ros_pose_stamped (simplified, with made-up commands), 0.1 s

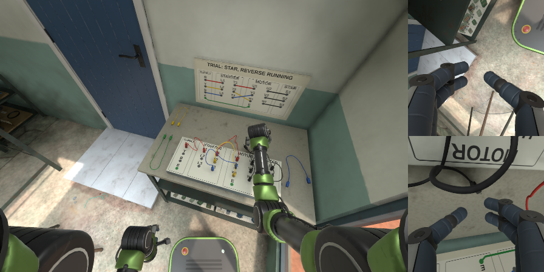R 649 -283 876, 41 13 -90, 7 98 18, 24, tips 0 -21 145, 12 20 147, -12 20 147. L 193 220 806, 43 7 -90, -89 -16 -44, 21, tips 0 20 145, 12 -19 147, -12 -19 147. Base. Head 0 53. Camera 106 0 1661, 60 0 -80, 0 -100 0
right_pose: {position: {x: 0.6491, y: -0.2826, z: 0.8756}, orientation: {x: 0.052, y: 0.973, z: 0.080, w: 0.208}}
right_gripper: {position: 0.0236}
right_thumb: {thumb_x: 0.0000, thumb_y: -0.0211, thumb_z: 0.1454}
right_index: {index_x: 0.0115, index_y: 0.0195, index_z: 0.1466}
right_middle: {middle_x: -0.0115, middle_y: 0.0197, middle_z: 0.1466}
left_pose: {position: {x: 0.1928, y: 0.2205, z: 0.8057}, orientation: {x: -0.746, y: 0.627, z: -0.147, w: 0.169}}
left_gripper: {position: 0.0213}
left_thumb: {thumb_x: 0.0000, thumb_y: 0.0196, thumb_z: 0.1449}
left_index: {index_x: 0.0115, index_y: -0.0186, index_z: 0.1470}
left_middle: {middle_x: -0.0115, middle_y: -0.0190, middle_z: 0.1468}
base: {forward: 0.0000, left: 0.0000, turn_left: 0.000}
head: {pan: 0.000, tilt: 0.921}

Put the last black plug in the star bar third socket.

right_pose: {position: {x: 0.6507, y: -0.2826, z: 0.8558}, orientation: {x: 0.052, y: 0.973, z: 0.080, w: 0.212}}
right_gripper: {position: 0.0238}
right_thumb: {thumb_x: 0.0000, thumb_y: -0.0207, thumb_z: 0.1452}
right_index: {index_x: 0.0115, index_y: 0.0194, index_z: 0.1467}
right_middle: {middle_x: -0.0115, middle_y: 0.0190, middle_z: 0.1468}
left_pose: {position: {x: 0.1928, y: 0.2206, z: 0.8057}, orientation: {x: -0.746, y: 0.627, z: -0.147, w: 0.169}}
left_gripper: {position: 0.0212}
left_thumb: {thumb_x: 0.0000, thumb_y: 0.0197, thumb_z: 0.1449}
left_index: {index_x: 0.0115, index_y: -0.0185, index_z: 0.1470}
left_middle: {middle_x: -0.0115, middle_y: -0.0199, middle_z: 0.1469}
